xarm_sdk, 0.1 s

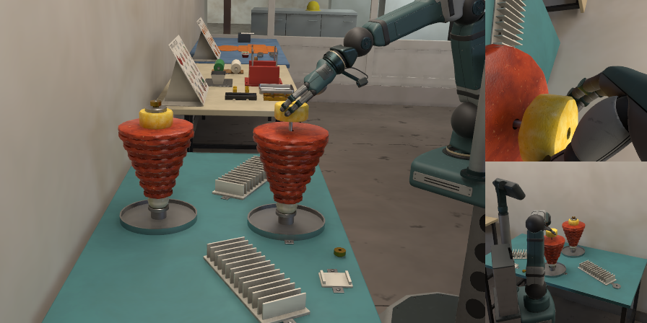R 279 555 335, 61 24 -76, -36 93 1, 77, tips 15 2 125, 22 93 126, 4 94 125. Base. Camera -695 1650 665, 69 -65 -31, -68 -73 2
arm.set_servo_cartesian([279.2, 554.7, 335.0, 178.9, 40.9, -159.9])
arm.set_gripper_position(683)
arm.move_thumb(15.3, 1.5, 124.7)
arm.move_index(21.7, 93.5, 125.9)
arm.move_middle(4.3, 93.8, 125.4)
base.move(0.0, 0.0, 0.0)

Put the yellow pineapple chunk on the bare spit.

arm.set_servo_cartesian([279.4, 554.0, 309.8, 178.9, 41.0, -159.9])
arm.set_gripper_position(550)
arm.move_thumb(14.5, 17.3, 124.8)
arm.move_index(21.2, 83.9, 126.6)
arm.move_middle(4.4, 87.5, 125.2)
base.move(-0.1, 0.0, 0.0)
